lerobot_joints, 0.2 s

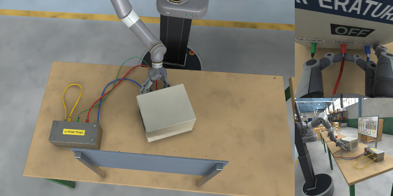R joints 55 67 44 132 26 -45 18, 569 -21 912, 61 12 -78, 40 -90 17, 3, tips 0 -15 159, 30 95 176, 0 11 162, -30 95 175. Torso joints 918. Base. Camera 1248 94 2408, -39 -10 -91, -19 98 -3
{"j1.pos": 55.1, "j2.pos": 66.9, "j3.pos": 44.1, "j4.pos": 132.3, "j5.pos": 26.1, "j6.pos": -45.0, "j7.pos": 17.6, "grip.pos": 2, "thumb_x.pos": 0.0, "thumb_y.pos": -15.3, "thumb_z.pos": 158.8, "index_x.pos": 30.3, "index_y.pos": 94.7, "index_z.pos": 176.2, "middle_x.pos": 0.0, "middle_y.pos": 10.7, "middle_z.pos": 161.6, "ring_x.pos": -30.3, "ring_y.pos": 95.2, "ring_z.pos": 175.4, "t1.pos": 918.4, "forward.pos": 0.0, "left.pos": 0.0, "turn_left.pos": 0.0}

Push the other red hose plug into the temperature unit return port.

{"j1.pos": 54.9, "j2.pos": 67.5, "j3.pos": 44.7, "j4.pos": 131.7, "j5.pos": 26.8, "j6.pos": -45.6, "j7.pos": 17.0, "grip.pos": 0, "thumb_x.pos": 0.0, "thumb_y.pos": 0.7, "thumb_z.pos": 148.8, "index_x.pos": 30.3, "index_y.pos": 94.2, "index_z.pos": 176.3, "middle_x.pos": 0.0, "middle_y.pos": -15.3, "middle_z.pos": 143.6, "ring_x.pos": -30.3, "ring_y.pos": 94.1, "ring_z.pos": 175.9, "t1.pos": 918.4, "forward.pos": 0.1, "left.pos": 0.0, "turn_left.pos": 0.0}
